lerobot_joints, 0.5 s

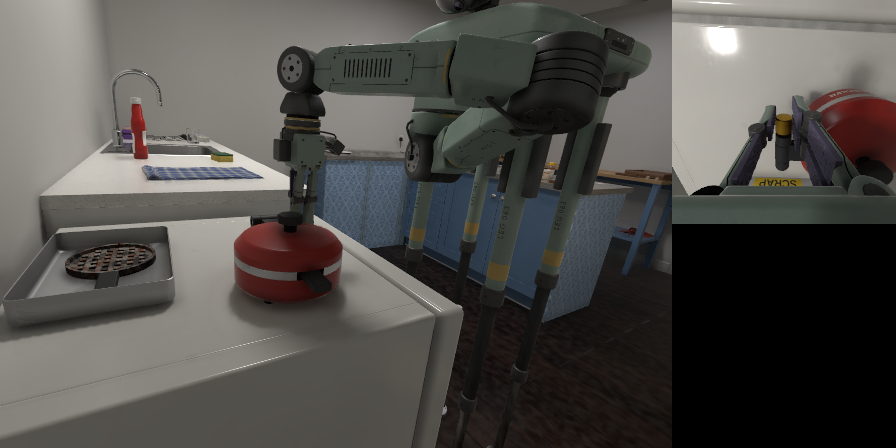R joints -73 109 74 129 -114 -90 -61, 571 20 929, 0 0 -100, -4 100 0, 20. Torso joints 619. Base. Camera 805 571 1094, -48 -83 -29, -88 48 8
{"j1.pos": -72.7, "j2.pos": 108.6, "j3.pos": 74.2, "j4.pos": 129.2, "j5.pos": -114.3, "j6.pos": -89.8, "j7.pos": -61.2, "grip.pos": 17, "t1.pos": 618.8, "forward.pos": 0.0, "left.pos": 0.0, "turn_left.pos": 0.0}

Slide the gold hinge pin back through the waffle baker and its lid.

{"j1.pos": -72.4, "j2.pos": 108.3, "j3.pos": 74.5, "j4.pos": 128.4, "j5.pos": -113.8, "j6.pos": -89.6, "j7.pos": -61.0, "grip.pos": 28, "t1.pos": 618.8, "forward.pos": -0.1, "left.pos": 0.0, "turn_left.pos": 0.0}
